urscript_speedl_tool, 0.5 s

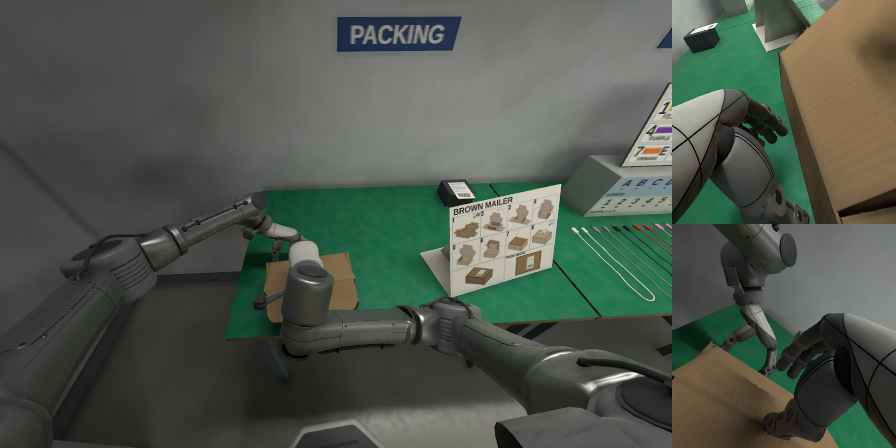R -87 523 355, -5 96 27, -16 -28 95, 49, tips 13 18 134, 25 83 135, 6 83 135, -11 84 131. L -145 671 489, 11 94 -33, -95 0 -30, 86, tips 10 0 133, 24 -102 135, 6 -102 135, -12 -102 131. Base. Head -8 45. Camera 1532, 0 71 71, 100 0 0

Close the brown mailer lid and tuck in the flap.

speedl(in_tool([0.001, -0.029, -0.017, -0.70, -0.01, 0.00]), a=5) # right
rq_move(130) # right
set_thumb([0.001, 0.002, -0.002]) # right
set_index([0.000, 0.000, 0.000]) # right
set_middle([0.000, 0.000, 0.000]) # right
set_ring([0.000, 0.000, 0.000]) # right
speedl(in_tool([0.000, 0.000, 0.000, 0.00, 0.00, 0.00]), a=5) # left
rq_move(43) # left
set_thumb([0.000, 0.000, 0.000]) # left
set_index([0.000, 0.000, 0.000]) # left
set_middle([0.000, 0.000, 0.000]) # left
set_ring([0.000, 0.000, 0.000]) # left
set_base([0.000, 0.000, 0.000])
set_head([0.00, 0.00])
